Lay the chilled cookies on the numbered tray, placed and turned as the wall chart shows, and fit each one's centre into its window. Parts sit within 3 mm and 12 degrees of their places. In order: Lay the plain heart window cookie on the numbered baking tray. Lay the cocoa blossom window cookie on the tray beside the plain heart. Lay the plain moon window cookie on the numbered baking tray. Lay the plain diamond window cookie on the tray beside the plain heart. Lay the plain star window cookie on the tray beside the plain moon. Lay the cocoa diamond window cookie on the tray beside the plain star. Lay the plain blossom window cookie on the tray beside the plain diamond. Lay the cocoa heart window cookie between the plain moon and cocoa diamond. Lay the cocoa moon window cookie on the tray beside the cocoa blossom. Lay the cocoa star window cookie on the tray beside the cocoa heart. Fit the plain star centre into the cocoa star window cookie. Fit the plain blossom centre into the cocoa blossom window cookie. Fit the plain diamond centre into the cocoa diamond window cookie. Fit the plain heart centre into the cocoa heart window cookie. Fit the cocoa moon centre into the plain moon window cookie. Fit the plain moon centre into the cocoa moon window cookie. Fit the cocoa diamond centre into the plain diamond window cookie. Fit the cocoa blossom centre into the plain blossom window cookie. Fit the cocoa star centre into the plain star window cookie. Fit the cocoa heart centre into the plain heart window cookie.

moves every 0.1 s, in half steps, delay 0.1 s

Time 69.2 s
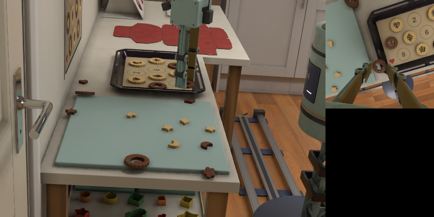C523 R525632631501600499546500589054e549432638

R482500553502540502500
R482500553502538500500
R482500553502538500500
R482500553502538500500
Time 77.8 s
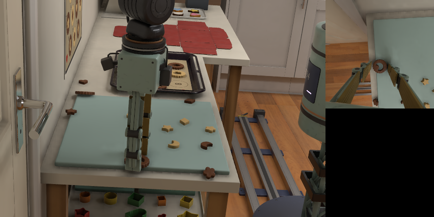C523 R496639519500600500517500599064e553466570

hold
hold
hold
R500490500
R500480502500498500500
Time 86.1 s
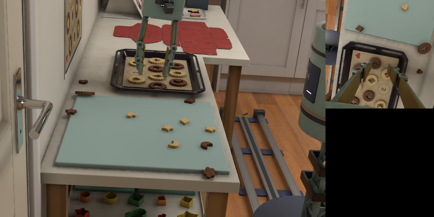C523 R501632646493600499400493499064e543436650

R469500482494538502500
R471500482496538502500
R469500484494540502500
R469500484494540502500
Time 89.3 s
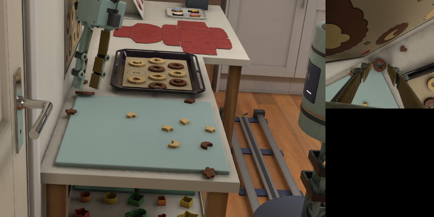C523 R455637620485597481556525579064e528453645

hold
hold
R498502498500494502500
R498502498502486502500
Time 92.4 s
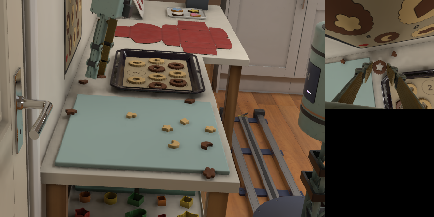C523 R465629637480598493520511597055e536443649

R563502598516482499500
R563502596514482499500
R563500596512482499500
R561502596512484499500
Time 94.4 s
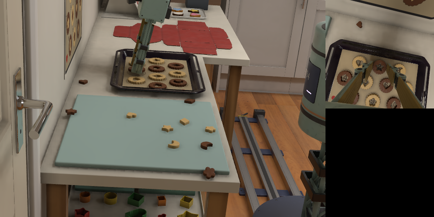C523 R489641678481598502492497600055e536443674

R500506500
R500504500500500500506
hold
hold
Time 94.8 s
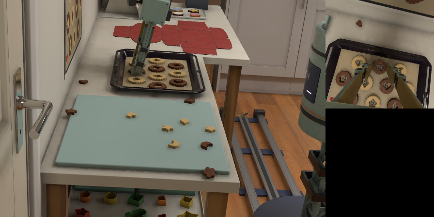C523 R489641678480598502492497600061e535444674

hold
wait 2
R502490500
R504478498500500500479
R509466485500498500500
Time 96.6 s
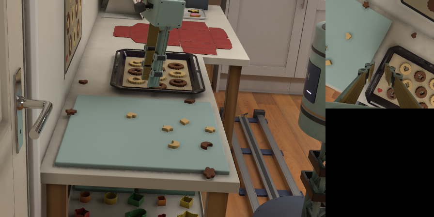C523 R502632621492600500461497592041e546436632

R523502390498482494500
R520500388498482496500
R521500390498482494500
R521500390498482494500
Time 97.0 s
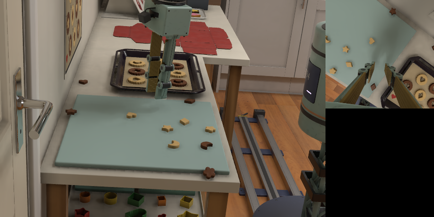C523 R506632599495600500449497586041e550438616

R521502390498482496500
R519502392498484496500
R519502396498486496500
R516506409496488496500
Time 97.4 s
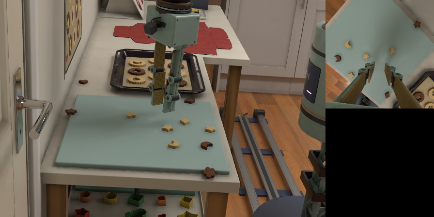C523 R511632576498600501439498579041e555440601

R515510425496488498500
R509518451498492496500
R504520474
R499516492
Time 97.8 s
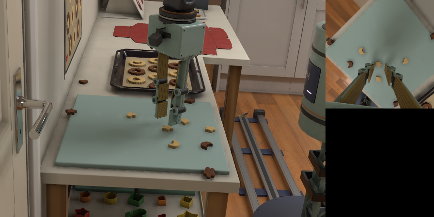C523 R513635565500600502435499576041e556444593

hold
hold
hold
R500508500
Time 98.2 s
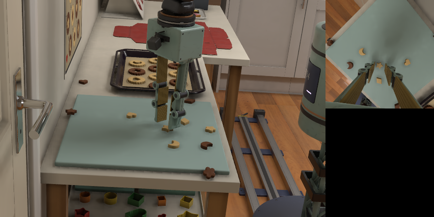C523 R513636565500600500435500576041e555445593

R500514500
R500516500
R500512500
R500508500
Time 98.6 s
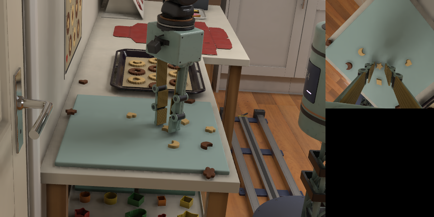C523 R513639565500600500435500576041e554447592

hold
hold
R500500500500500500485
hold
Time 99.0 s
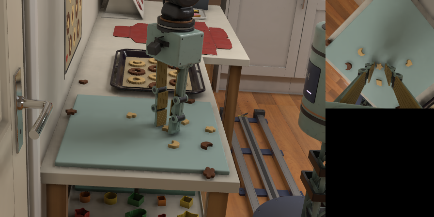C523 R513639565500600500435500576039e553447592

hold
hold
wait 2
R500490500
R500480504
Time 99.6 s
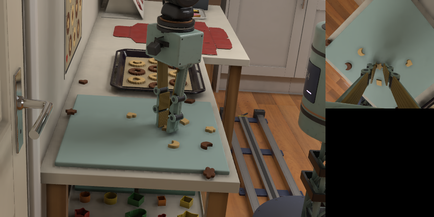C523 R513639565500600500435500576028e554447592

R497470518500502500500
R493466539500504500500
R485472569500506498500
R482482593500508498500
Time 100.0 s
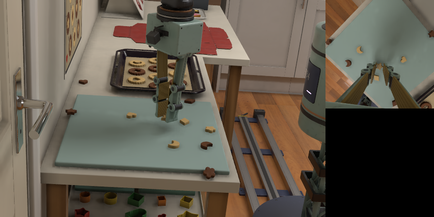C523 R512632573500600500437500578028e555441600

R477494606500510500500
R479498608502510500500
R477500608502510500500
R477502608502510500500
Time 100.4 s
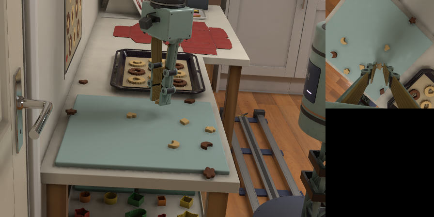C523 R507632595500600499442501582028e549439615

R477500608502510500500
R477500608504510500500
R477500608504510500500
R477500608504508500500
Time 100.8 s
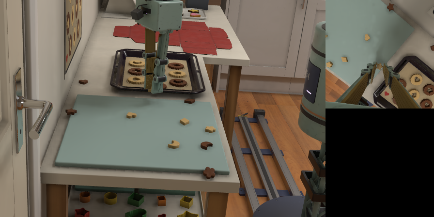C523 R502631617500600498449502586028e545438631

R477500608504508500500
R477500608504510502500
R477498608504510502500
R475500608504510502500
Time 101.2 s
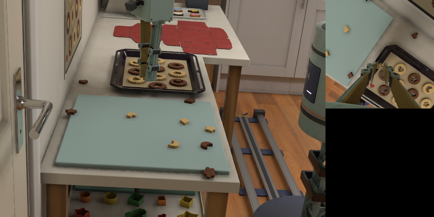C523 R497631640500600498454502589028e541437647

R475502608504510500500
R477500608504510500500
R477502608504510500500
R479504604504508502500
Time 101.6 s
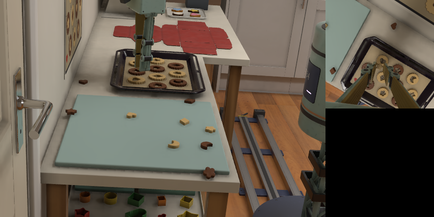C523 R493631662501600498461502592028e539439663

R478510592504508502500
R483516575504506502500
R489524547504504500500
R494526522
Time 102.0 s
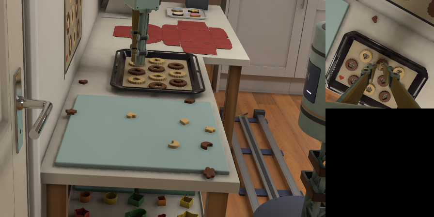C523 R489634678501600498465502594028e537442674

R496518506504502502500
hold
hold
hold
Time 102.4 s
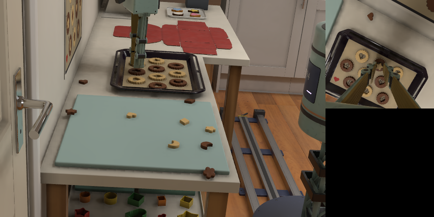C523 R489637678500600499466500594028e535444674

R500508500
R500516500
R500518500
R500510500
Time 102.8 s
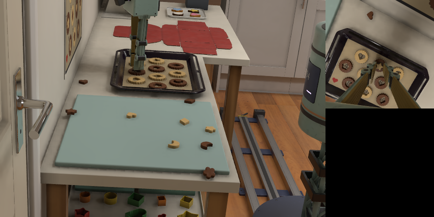C523 R489639678500600500466500594028e534445674

R500506500
R500506500
R500504500
hold
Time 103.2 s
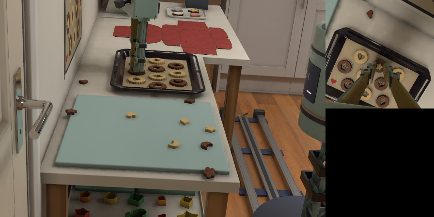C523 R489640678500600500466500594028e533446674

hold
R500500500500500500507
hold
hold
hold
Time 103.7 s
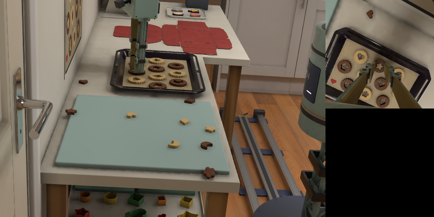C523 R489640678500600500466500594035e533446674

R500498500
R500492500
R503480492500498500504
R510464477500496500500
R521460452500494500500
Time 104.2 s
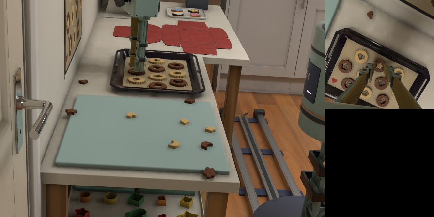C523 R489638677500600500465500594038e536443673

R535470423500492500500
R545486401500490498500
R549494394500490498500
R549500394500490498500
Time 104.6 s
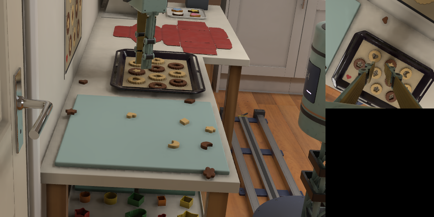C523 R498632658499600501459499591039e541437659

R549500394498490498500
R549500394498490498500
R547500395498490498500
R549502394496490498500
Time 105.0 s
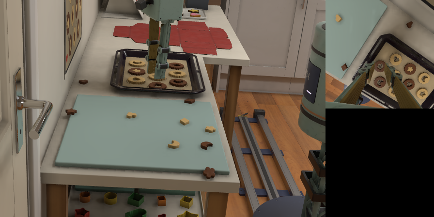C523 R507632639499600502453498588039e545435642

R549502394496490498500
R549500396496490496500
R549500394498488496500
R549500394498490498500
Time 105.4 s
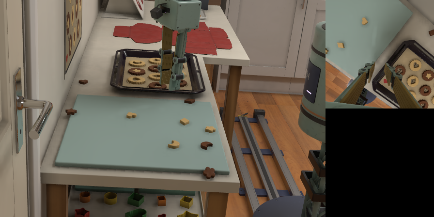C523 R517632617499600501447498585039e550434625

R549500392496490498500
R549500394496490498500
R549500394496490496500
R549500394496490496500
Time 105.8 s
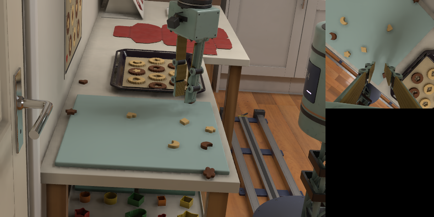C523 R528632596499600502441498580039e558434608

R549502394496490498500
R545504401496490498500
R540506413498492498500
R528514436498494496500
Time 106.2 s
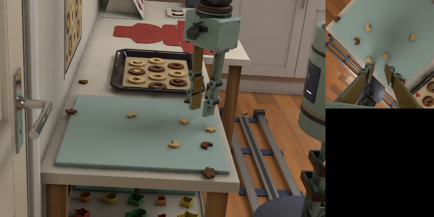C523 R537632575499600501435498576039e567435593

R517522461496496496500
R507520481
R502510494
hold
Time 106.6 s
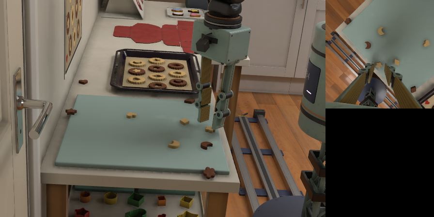C523 R541636567500600501433499575039e567438588

R500500500498500500500
R500500500
hold
hold
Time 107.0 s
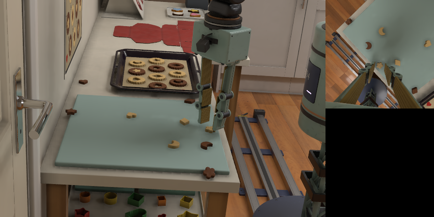C523 R541636567500600500433500574039e566438588

R500508500
R500514500
R500516500
R500512500
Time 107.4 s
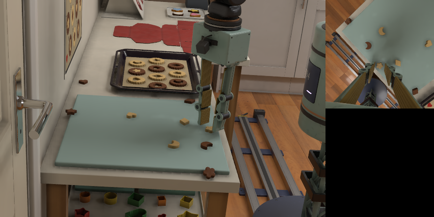C523 R541638567500600500433500574039e565440587

R500508500
hold
hold
R498500500500500500485
